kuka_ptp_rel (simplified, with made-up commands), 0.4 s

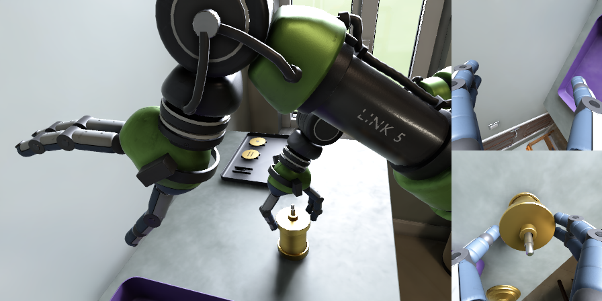R joints -27 11 76 7 -50 169, 525 20 100, -5 -3 -100, -81 -59 6, 74, tips 0 -46 144, 12 45 146, -12 45 146. L joints 11 17 109 0 -103 0, 683 343 406, 87 18 -46, -45 -9 -89, 126, tips 0 75 145, 12 -74 147, -12 -74 147. Torso joints 805. Base. Camera 429 525 598, 37 -78 -51, -93 -36 -12

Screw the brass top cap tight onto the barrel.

R: PTP_REL {A1 4.07, A2 3.17, A3 -4.43, A4 22.93, A5 -13.97, A6 -45.92}
R: GRIP(86.6)
R: SET_thumb({thumb_x 0.0, thumb_y -5.6, thumb_z 1.1})
R: SET_index({index_x 0.0, index_y 4.9, index_z 0.0})
R: SET_middle({middle_x 0.0, middle_y 5.4, middle_z 0.0})
L: PTP_REL {A1 0.01, A2 0.01, A3 -0.05, A4 0.01, A5 0.03, A6 -0.01}
